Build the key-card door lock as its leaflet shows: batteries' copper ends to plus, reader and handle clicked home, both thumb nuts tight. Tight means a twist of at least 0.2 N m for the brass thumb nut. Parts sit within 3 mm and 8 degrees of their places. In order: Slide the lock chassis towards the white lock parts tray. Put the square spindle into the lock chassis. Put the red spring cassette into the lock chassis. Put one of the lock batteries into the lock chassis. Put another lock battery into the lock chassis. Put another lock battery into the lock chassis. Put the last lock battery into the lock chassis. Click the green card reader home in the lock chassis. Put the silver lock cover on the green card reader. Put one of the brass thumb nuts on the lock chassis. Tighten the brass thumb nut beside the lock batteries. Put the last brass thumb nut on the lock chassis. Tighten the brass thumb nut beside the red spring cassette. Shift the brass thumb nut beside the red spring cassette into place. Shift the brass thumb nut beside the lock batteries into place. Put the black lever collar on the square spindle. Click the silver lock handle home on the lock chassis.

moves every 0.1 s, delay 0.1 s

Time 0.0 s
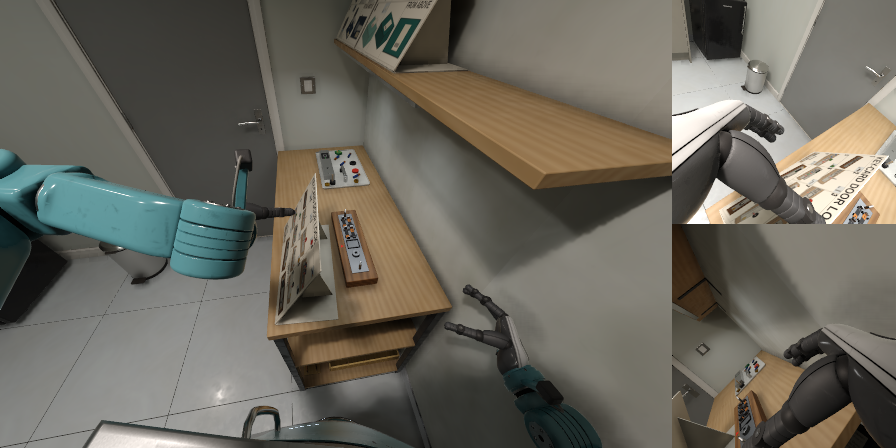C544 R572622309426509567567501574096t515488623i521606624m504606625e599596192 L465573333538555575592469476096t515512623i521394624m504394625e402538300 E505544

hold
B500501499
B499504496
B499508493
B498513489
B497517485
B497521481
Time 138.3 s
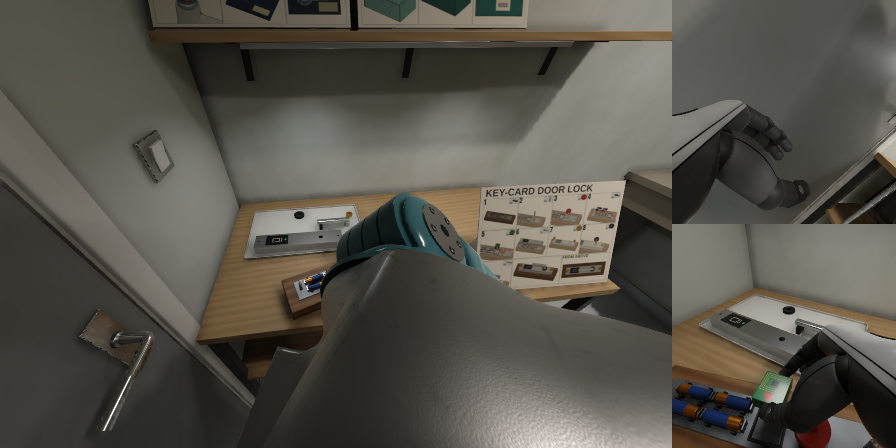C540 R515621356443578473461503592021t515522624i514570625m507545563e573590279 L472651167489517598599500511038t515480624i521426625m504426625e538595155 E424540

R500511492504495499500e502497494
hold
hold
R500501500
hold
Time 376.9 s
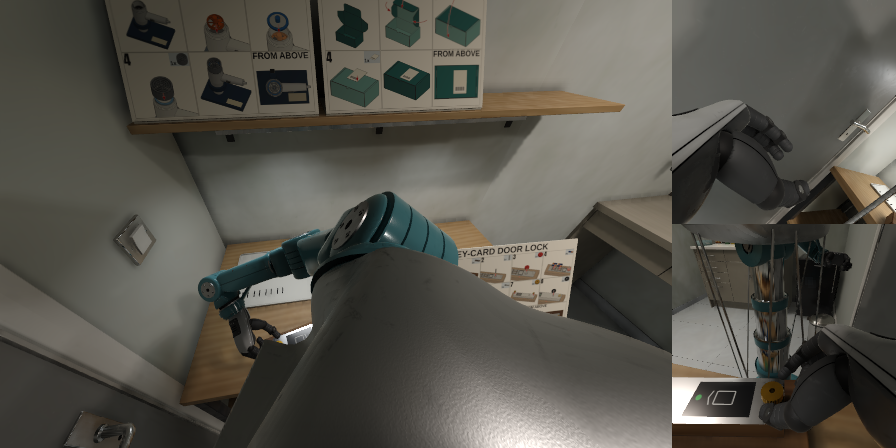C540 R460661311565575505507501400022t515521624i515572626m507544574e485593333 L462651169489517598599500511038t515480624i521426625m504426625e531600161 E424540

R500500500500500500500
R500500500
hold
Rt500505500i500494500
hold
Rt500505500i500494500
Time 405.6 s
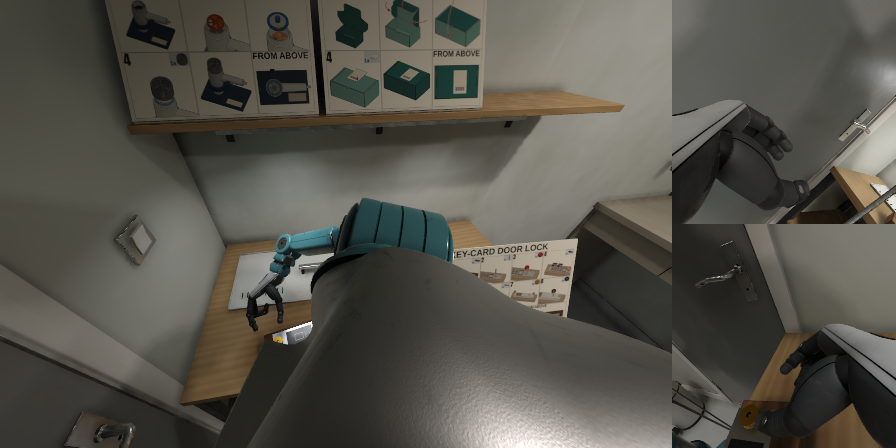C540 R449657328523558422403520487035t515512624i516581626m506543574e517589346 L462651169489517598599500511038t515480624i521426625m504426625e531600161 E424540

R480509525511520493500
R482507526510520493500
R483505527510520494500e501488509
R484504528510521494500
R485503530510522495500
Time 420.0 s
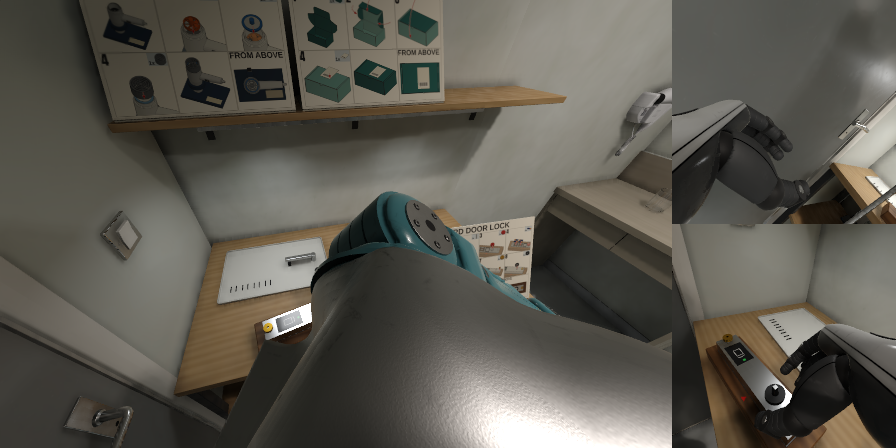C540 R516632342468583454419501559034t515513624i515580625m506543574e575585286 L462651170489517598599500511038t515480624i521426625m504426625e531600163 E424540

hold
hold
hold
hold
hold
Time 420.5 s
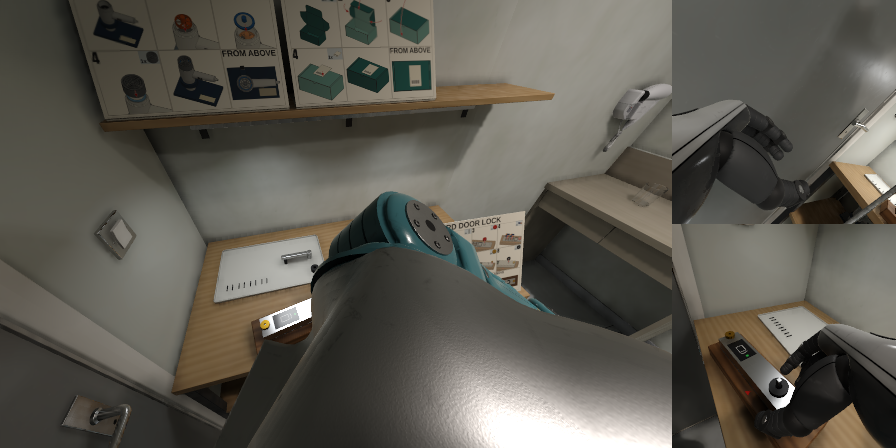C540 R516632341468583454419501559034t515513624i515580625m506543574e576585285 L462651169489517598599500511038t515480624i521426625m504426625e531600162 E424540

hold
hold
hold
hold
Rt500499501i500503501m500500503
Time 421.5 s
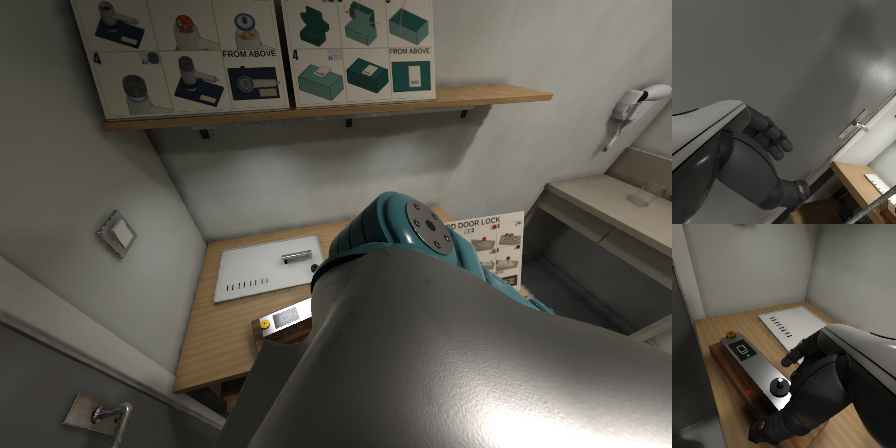C540 R516632341468583454419501559086t515492624i522602625m505583624e576585285 L462651169489517598599500511038t515480624i521426625m504426625e531600161 E424540

Rt500496499m502523501
hold
Rm500507499
hold
hold
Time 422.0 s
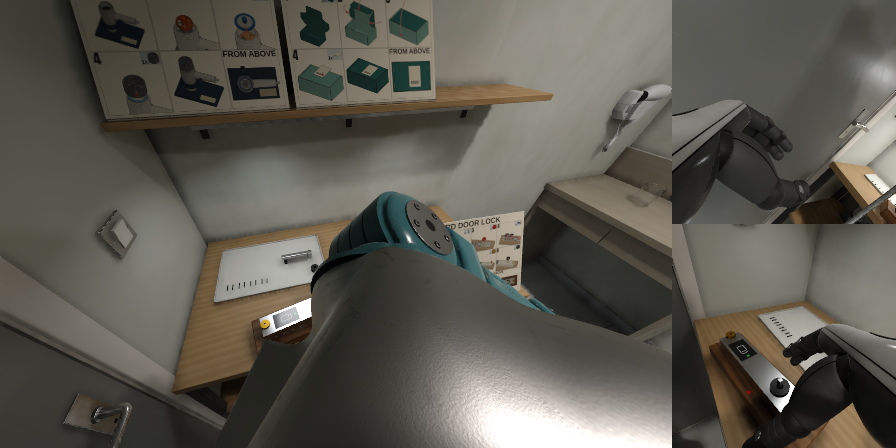C540 R516632341468583454419501559096t515488623i523606624m506606625e576585285 L462651169489517598599500511038t515480624i521426625m504426625e531600161 E424540

R492499512502503499500t500506502i500499501m500498500
R483499525504506497500t500512502i500493501m500493500
R474499539506508495500t500516501i500488501m500488500
R469498548507511493500i500489500m500488500
R465497552508512493500t500509499m500488500
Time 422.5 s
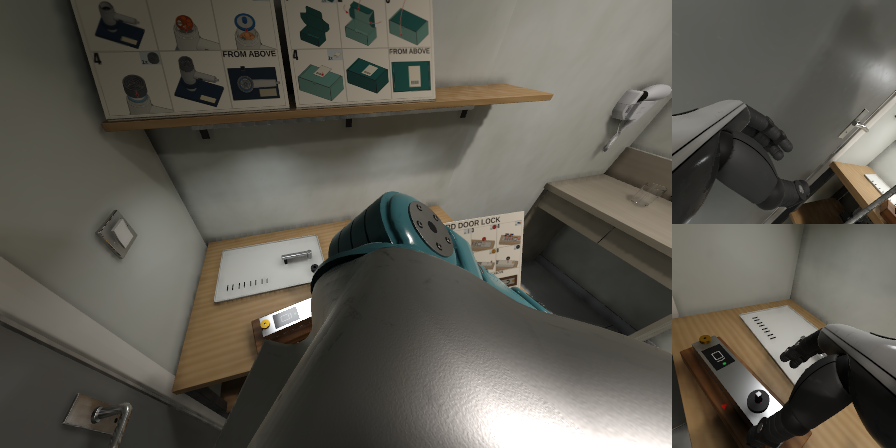C540 R507632356469588464427502568077t515503625i523593626m506596625e573588295 L462651169489517598599500511038t515480624i521426625m504426625e531600161 E424540

R464498553509513493500t500510500i501493499m500488500
R464499554509513492500t500513500i501489500m500488500
R464502554508513491500t500514500i500488500m500488500
R464507553508514490500i500488500m500488500e464512543
R464513552508515490500t500502500i500489500m500495500
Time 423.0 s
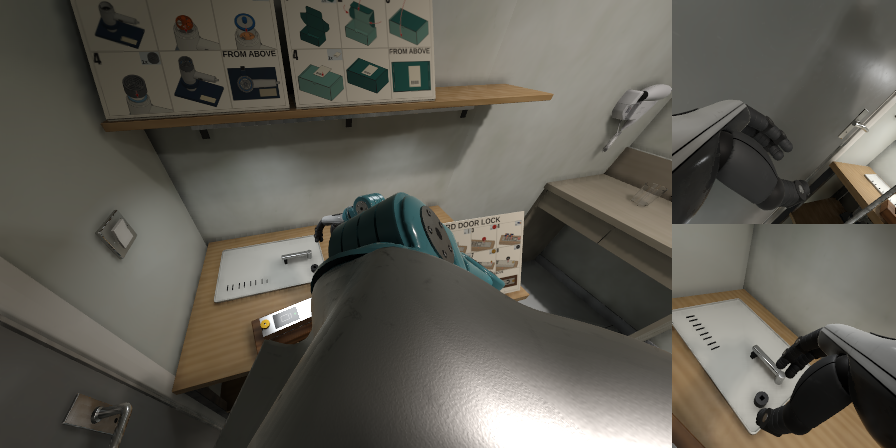C540 R486634387478596485446501584042t515520624i524578625m506576626e560592318 L462651169489517598599501511038t515480624i521426625m504426625e531600161 E424540

R466523549508515489500t500502500i500495500m500495500
R469532545507516488500t500498500i500499500m500499500
R474543538506515488500t500504499i500499499m500496499
R479550529505514488500t500501500i500498500m500498500
R486547518504511490500t500503500
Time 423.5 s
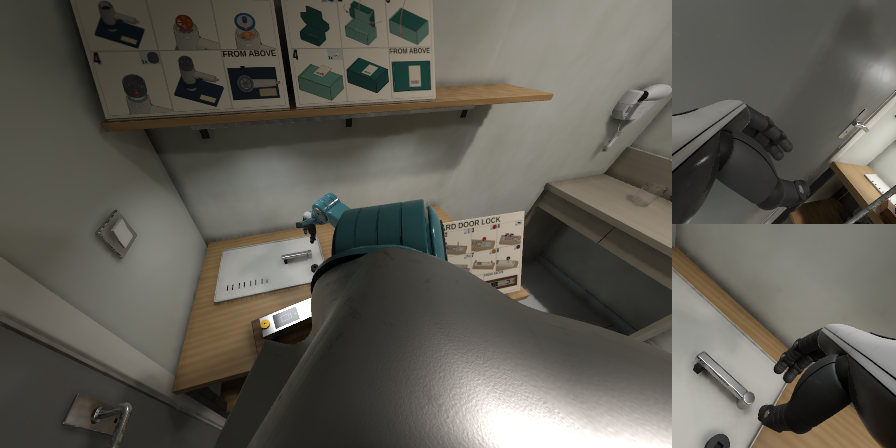C540 R474651406494600497468501595037t515521624i524573625m506572625e534598332 L462651169489518598599500511038t515480624i521426625m504426625e531600161 E424540

R492536510503508493500t501508499i499495500m500496499
R497521503t500501500i500499500m500499500
R499509500501501499500t500499500
Rm500502501
hold
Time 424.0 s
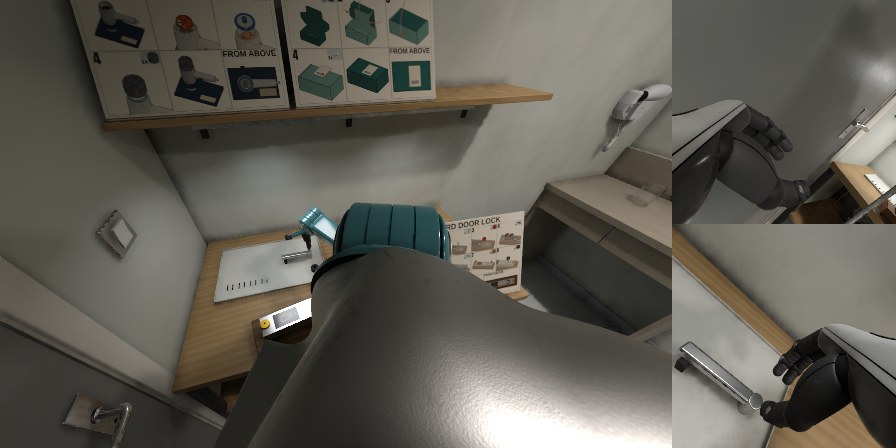C540 R472661409500600500474500597034t515522624i524571625m506571625e526601332 L462651169489517598599500511038t515480624i521426625m504426625e531600161 E424540

R500500499m500501500
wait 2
R501512500
R501522500500501499500
R501525500
R500521500
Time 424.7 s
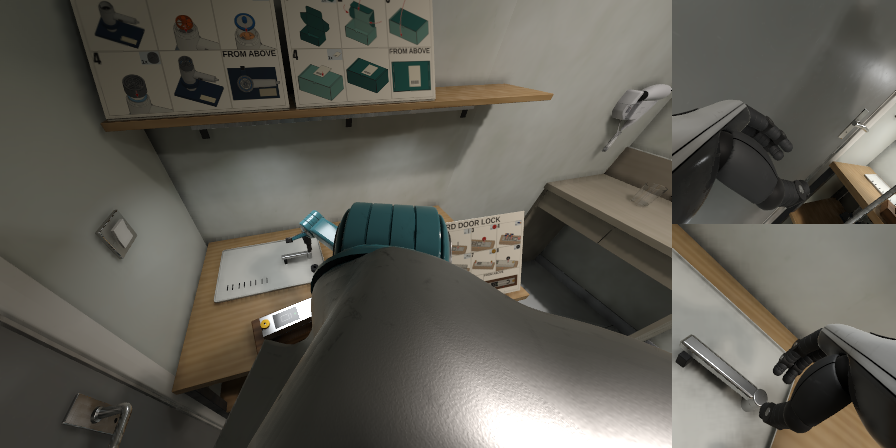C540 R472668409501600500475500597035t515522624i524572625m506572625e523602331 L462651169489517598599500511038t515480624i521426625m504426625e531600161 E424540

R500519500
R500517500
R500511500
R500504500
hold
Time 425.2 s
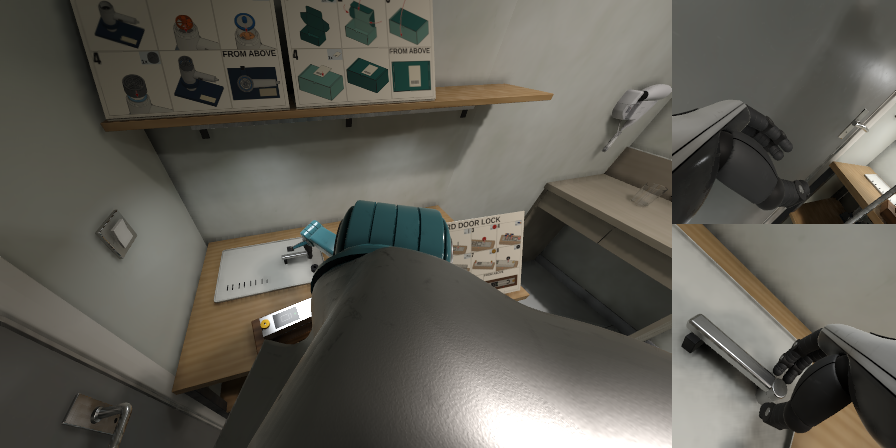C540 R472674409501600500475500597035t515522624i524572625m506572625e519602331 L462651169489517598599500511038t515480624i521426625m504426625e531600161 E424540

hold
Rt500504500i500495500m500495500
hold
Rt500504500i500495500m500495500
Rt500504500i500495500m500495500
Ri500495500m500495500
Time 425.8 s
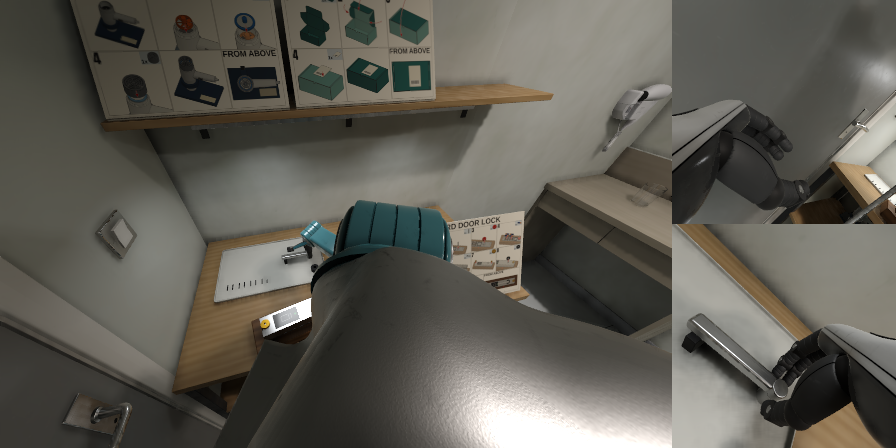C540 R472674409501600500475500597025t516526624i524566625m506566625e520602331 L462651169489517598599500511038t515480624i521426625m504426625e531600161 E424540

Rt500503500i500495500m500495500
Rt500503500i500495500m500495500
Rt500504500i500495500m500495500
Rt500501500i500499500m500495500
Ri500498500m500499500
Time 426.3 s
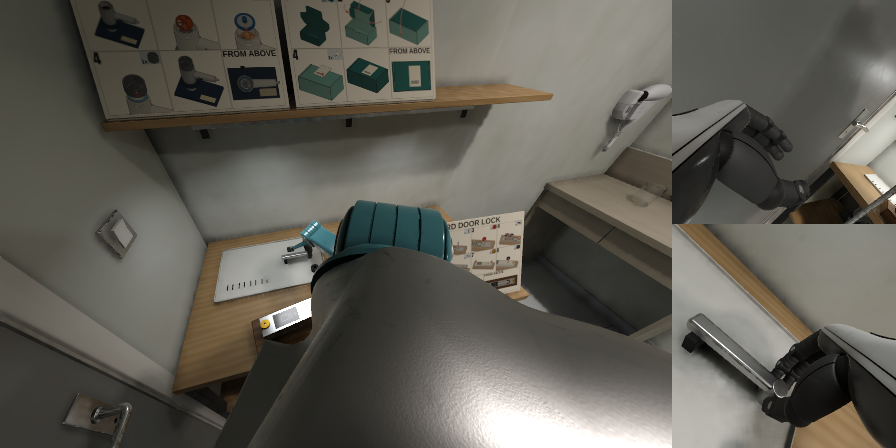C540 R472674409501600500475500597017t516528625i524561626m506559626e520602331 L462651169489517598599500511038t515480624i521426625m504426625e531600161 E424540

Rt500510497i499494498m500496498
Rt501517495i498491497m499494496
Rt501517495m499493496
Rt501517495i498491497m500493497
R500495500
R500487500m500494498
R501476499
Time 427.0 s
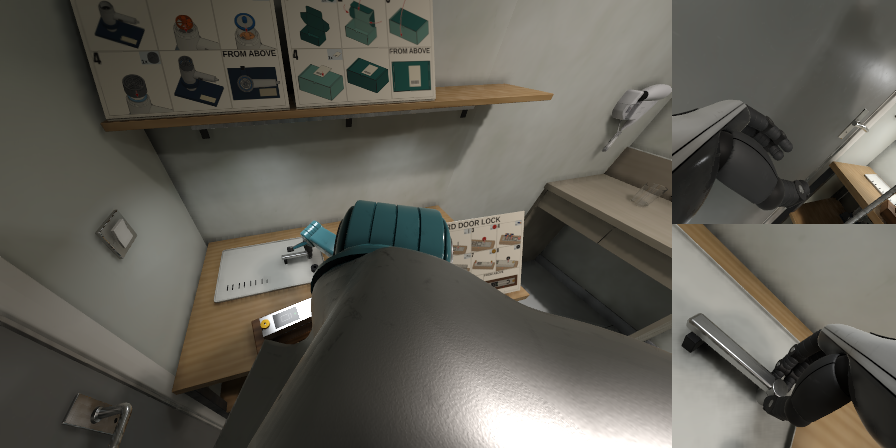C540 R472673409501600500475500597014t515530624i524560626m507558625e521602331 L462651169489517598599500511038t515480624i521426625m504426625e531600161 E424540

R502465495500499501500
R504457488500498502500t502518494i498489496m500492497
R508450479499497502500t502521493i498488496m500491496
R513452468499496502500t503523492i498487495m500490496
R517459458499495502500
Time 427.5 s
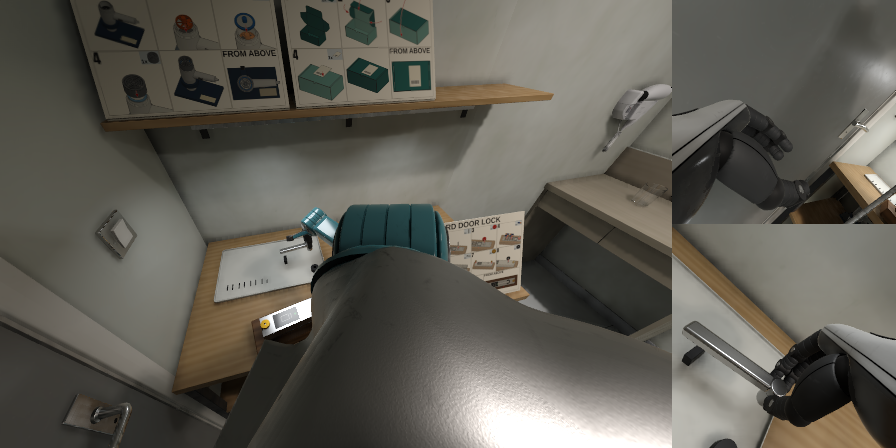C540 R475653403498600500472499596013t515531624i524560626m507558625e536601327 L462651169489517598599500511038t515480624i521426625m504426625e531600161 E424540

R521471450498495503500
R523482445498495503500
R524492442498495502500
R524499441498496502500e537493453
R524503442498496502500
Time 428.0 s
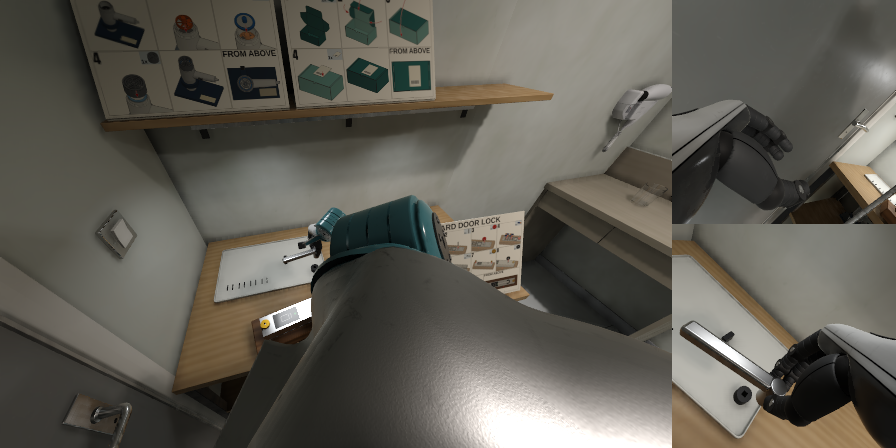C540 R486641376494600498464500593013t515531624i525560626m507558625e557600307 L462651169489517598599500511038t515480624i521426625m504426625e531600161 E424540

R523507443499496502500e535482452
R521510450499496502500e533477461
R516512460498497502500e523480469
R510510475498498502500
R504505489
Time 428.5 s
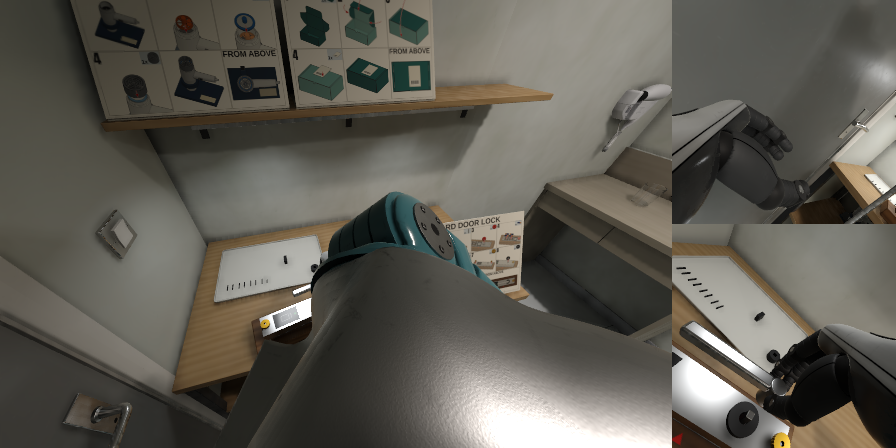C540 R496646350491599496458500591013t515531624i525560626m507559625e570591288 L462651169489517598599500511038t515480624i521426625m504426625e531600161 E424540

R501502497
hold
hold
hold
R500501501501501501500
R500503501503502501500
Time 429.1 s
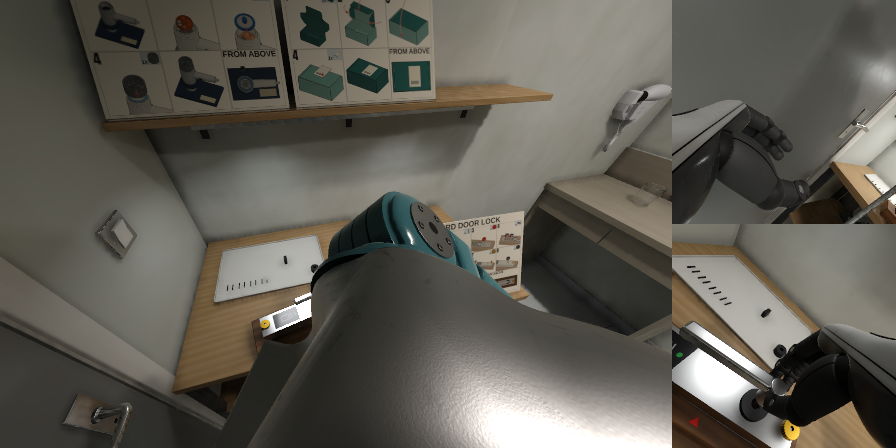C540 R497647349490599496458500591013t515531624i525560626m507559625e570591286 L462651169489517598599500511038t515480624i521426625m504426625e531600161 E424540

R500504500502502501500
R501504500
R500505500
R500505500t504523492i497487495
R500505500
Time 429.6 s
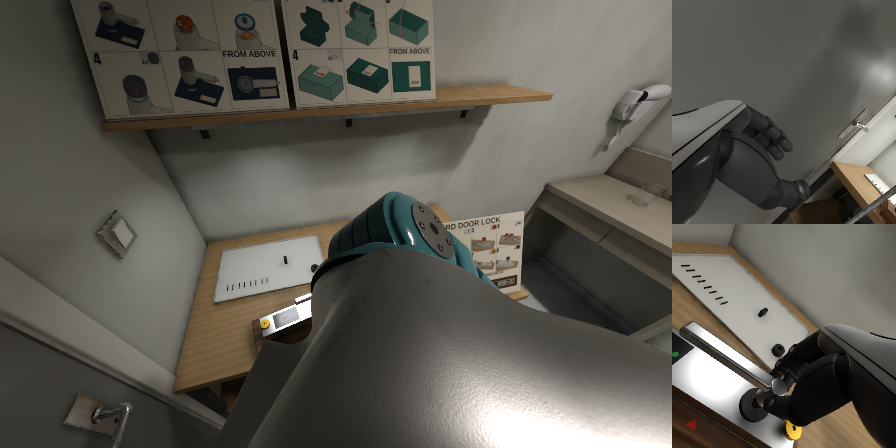C540 R497649350489599498460497592013t515531624i525560626m507559625e569592284 L462651169489517598599500511038t515480624i521426625m504426625e531600161 E424540

R500505500
R500505500
R500505500
R500505500
R500505500
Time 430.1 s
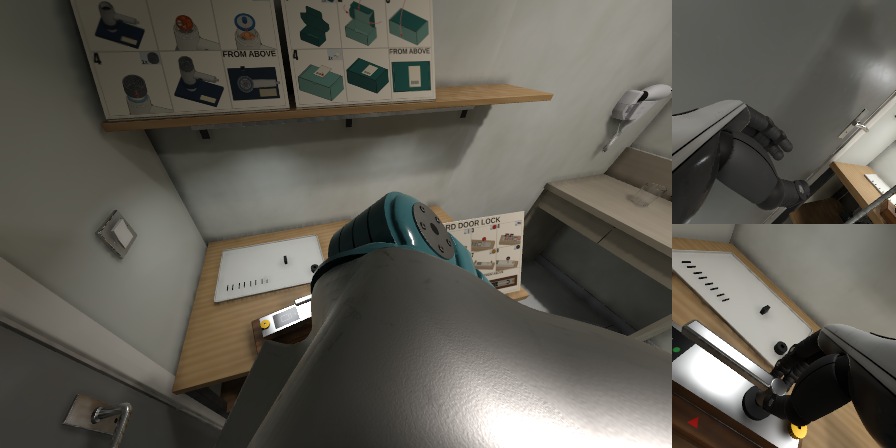C540 R497652350489599498460497592013t516531624i524560626m507558625e568593283 L462651169489517598599500511038t515480624i521426625m504426625e531600161 E424540

R501505500
R501505500
R500505500
R499505500
hold
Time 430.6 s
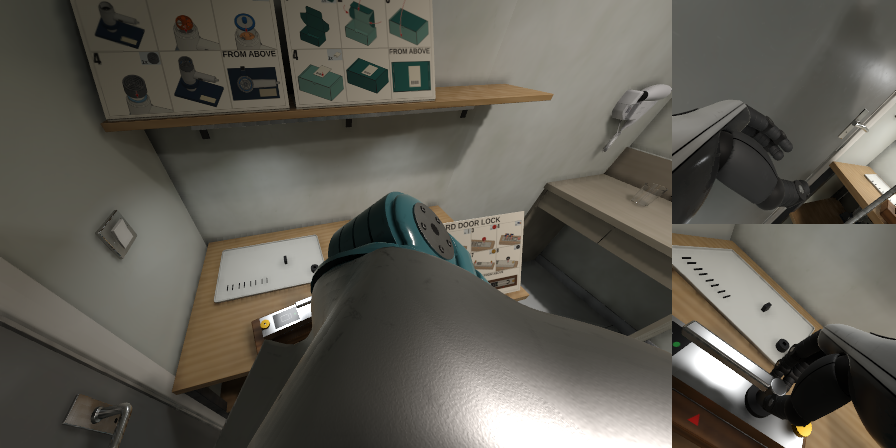C540 R497654350489599499460497592013t516531624i524560626m507558625e568594283 L462651169489517598599500511038t515480624i521426625m504426625e531600162 E424540

R500500500
hold
hold
hold
hold
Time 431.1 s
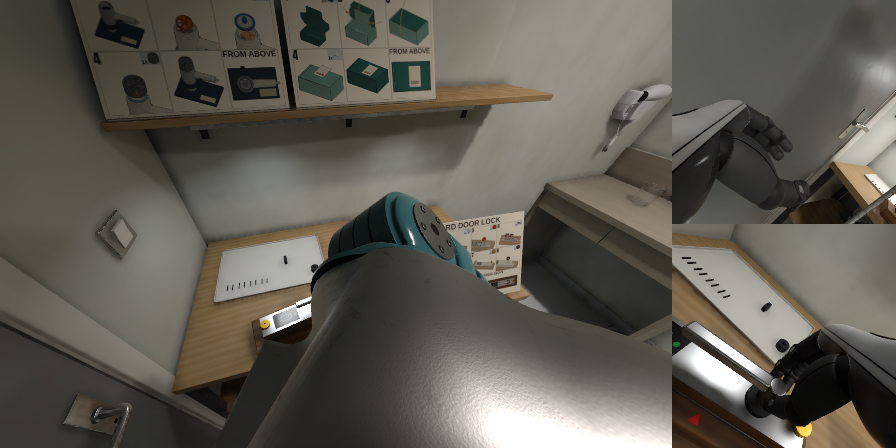C540 R497654350489599498460497592013t516531624i524560626m507558625e568594283 L462651169489517598599501511038t515480624i521426625m504426625e531600161 E424540

hold
R499500499
hold
hold
R500500499
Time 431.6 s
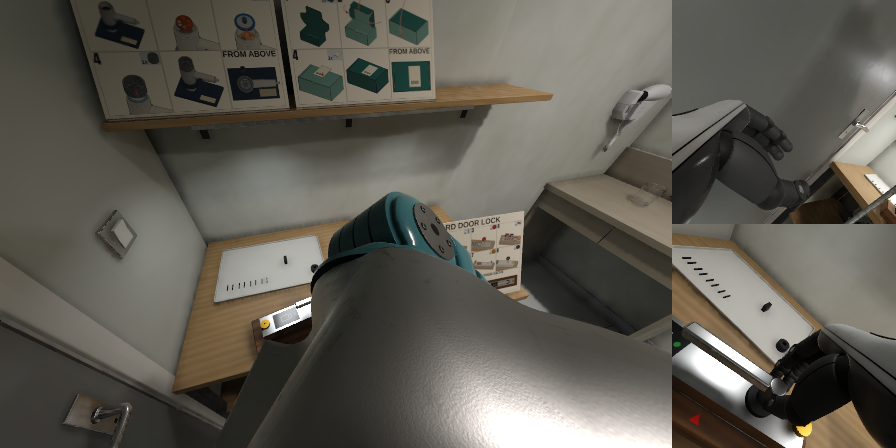C540 R497654350489599498460497592013t516531624i524560626m507558625e568594283 L462651169489517598599501511038t515480624i521426625m504426625e531600161 E424540

hold
hold
R499501499
R499503499
R500505499
R500507499
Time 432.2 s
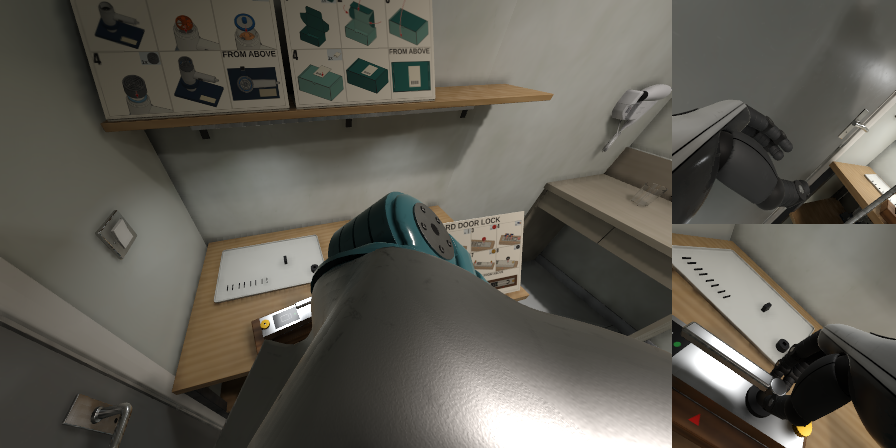C540 R497654350489599499460497592013t516531624i524560626m507558625e568594283 L462651169489517598599501511038t515480624i521426625m504426625e531600162 E424540

R500509499
R500511499
R500512499
R500512499t502523492i497488496m499490495
hold
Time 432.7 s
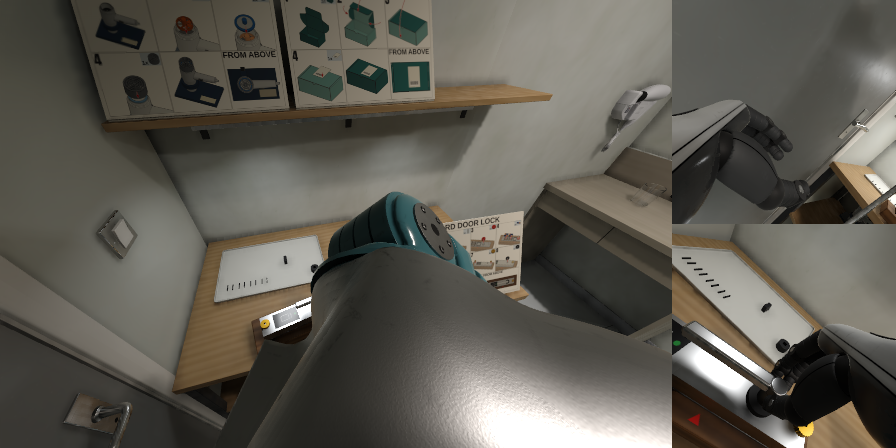C540 R497655350489599499460496592013t516530624i524559625m507558625e567594283 L462651169489517598599501511038t515480624i521426625m504426625e530600162 E424540

R500500500500500500500
hold
R499500500500500500500
hold
hold
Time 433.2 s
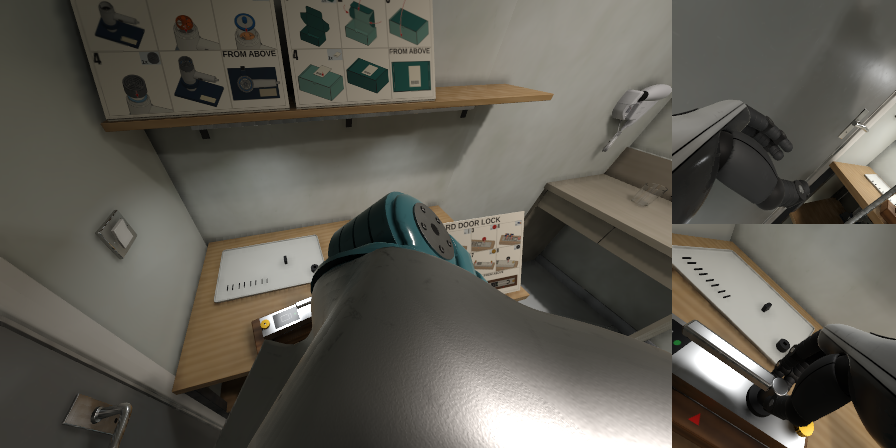C540 R497655350489599499460496592014t515530624i524560626m507558625e567594282 L462651169489517598599501511038t515480624i521426625m504426625e531600161 E424540

hold
R499501499t501514496i499492497m499494497
R499502499t500502500i500499500m500499500
R499501499t500499500i500501500m500501500
R500499499t500499500i500502500m501502500
R500491499t501498500i499502500m500502500
R501480501t501498500i499502500m500502500
R500468511t501493500i499508500m500508500
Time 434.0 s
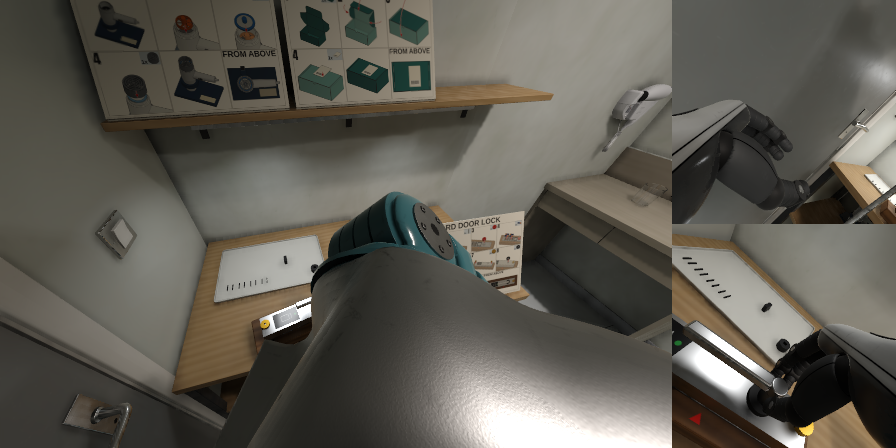C540 R497653349489599499460496592019t515528624i524562626m507561625e569593283 L462651169489517598599500511038t515480624i521426625m504426625e531600161 E424540

R498459522t500489500i500513500m500515500
R496454533t500485500i500517499m500518500
R495451539t500487500i501514499m500515500
R493450540t500492500
R493452538
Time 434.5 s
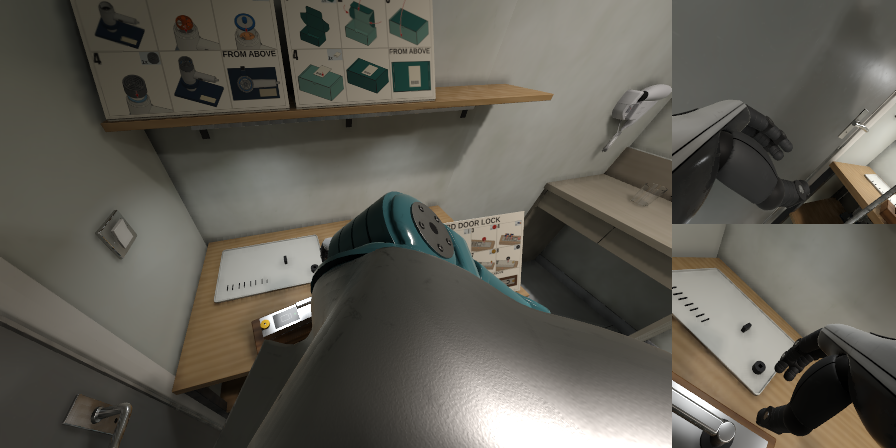C540 R495630364489599499460496592053t515512625i524580625m507580625e571588304 L462651169489517598599500511038t515480624i521426625m504426625e531600161 E424540

R495461532
R496471524
R498484513
R499494505
hold
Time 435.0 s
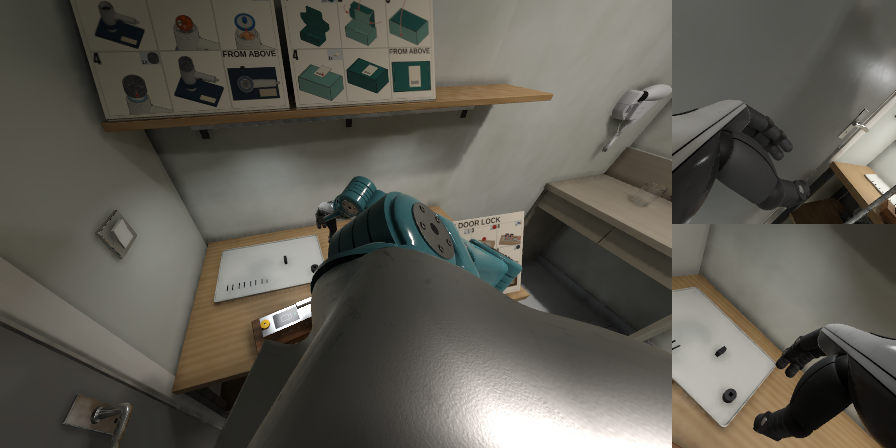C540 R493615376489599499460497592057t515510625i524583625m507583625e569584317 L462651169489517598599500511038t515480624i521426625m504426625e531600161 E424540

hold
hold
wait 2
R501501499
hold
hold
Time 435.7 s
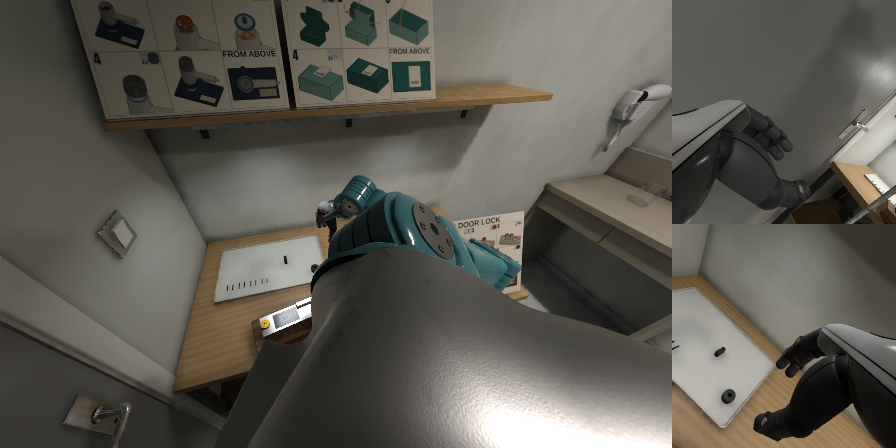C540 R493615376489599499460496592057t515510625i524583625m507583625e569584316 L462651169489517598599500511038t515480624i521426625m504426625e531600161 E424540

hold
hold
hold
hold
hold
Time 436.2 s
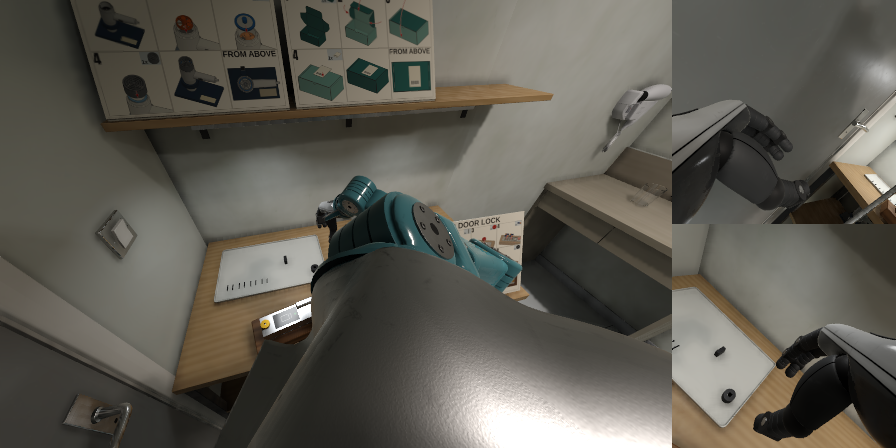C540 R493615376489599499460496592057t515510625i524583625m507583625e569584316 L462651169489517598599500511038t515480624i521426625m504426625e531600161 E424540

hold
hold
hold
hold
hold
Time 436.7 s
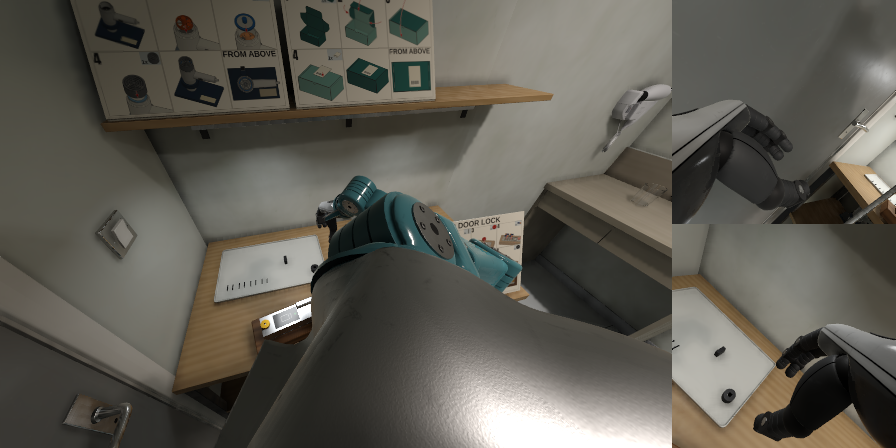C540 R493615376489599499460496592057t515510625i524583625m507583625e569584316 L462651169489517598599500511038t515480624i521426625m504426625e531600161 E424540

done
